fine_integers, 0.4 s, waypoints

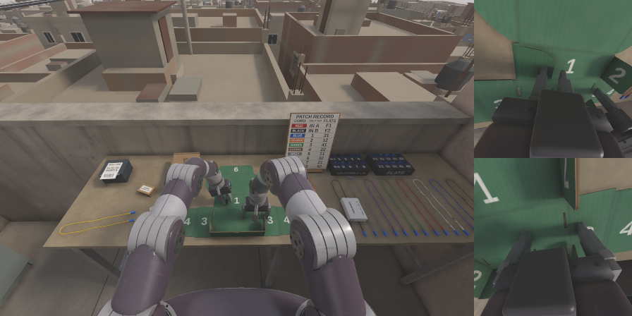R 491 -90 15, 1 0 -100, 1 -100 0, 94. L 570 42 27, -2 -30 -95, 2 -95 30, 25. Base. Camera 21 0 834, 72 -1 -69, -1 -100 0
49111,-9025,1473,-31409,-84,-111,9379,57030,4185,2743,28376,300,-324,2501,0,0,0

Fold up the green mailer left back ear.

48979,-9096,219,-31402,-214,-115,9400,57304,4336,3360,28891,184,-315,2481,-12,4,-2
